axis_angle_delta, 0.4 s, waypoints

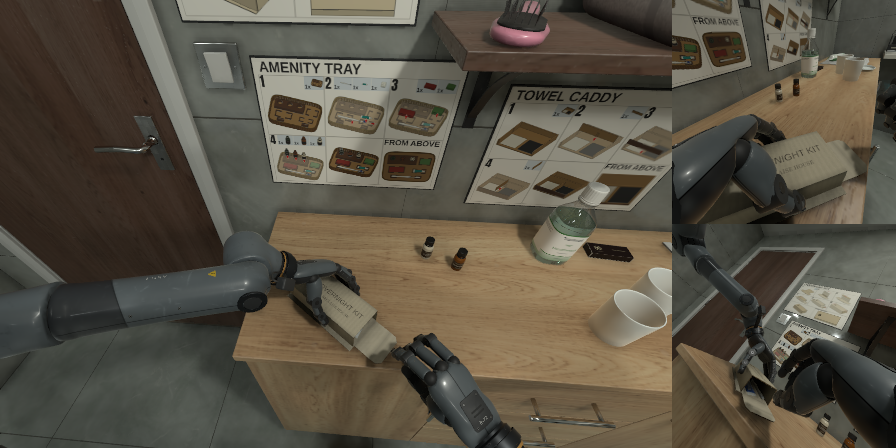R 320 -93 871, 60 50 -62, 51 37 78, 14, tips 17 38 124, 26 76 125, 6 61 123, -15 71 117. L 443 35 839, -31 -42 -85, -81 58 1, 71, tips 16 -4 124, 28 -91 125, 6 -92 124, -17 -93 121. Base. Camera 131 8 1387, 70 7 -71, 10 -100 0

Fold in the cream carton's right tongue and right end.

right position: -0.4 0.0 0.0; rotation: 0.05 -0.09 0.99 9.5; gripper: 1.4; thumb: 0.0 0.0 0.0; index: 0.0 0.0 0.0; middle: 0.0 0.2 0.2; ring: 0.0 0.4 0.3
left position: 0.6 0.1 0.2; rotation: 0.00 0.05 -1.00 9.0; gripper: 5.6; thumb: 0.2 -2.2 -0.1; index: -0.1 1.1 0.1; middle: 0.0 0.7 0.0; ring: 0.0 0.2 0.0
base: 0.0 0.0 0.0
